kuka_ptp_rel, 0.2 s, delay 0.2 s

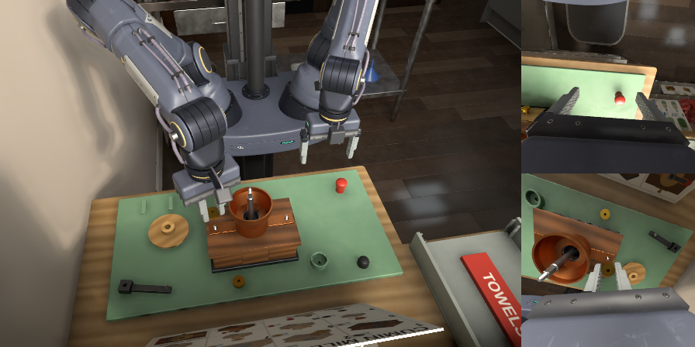R joints 7 34 27 84 -36 75 -172, 511 -172 152, 0 0 -100, 36 -93 0, 24. L joints -46 20 -26 120 -13 50 29, 351 114 104, 0 0 -100, 1 100 0, 105. Torso joints 513. Base. Camera 977 -151 758, -67 11 -74, 17 99 0

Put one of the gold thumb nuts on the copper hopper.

R: PTP_REL {A1 0.32, A2 1.20, A3 -0.55, A4 1.36, A5 -0.83, A6 -2.40, A7 0.71}
R: GRIP(0.0)
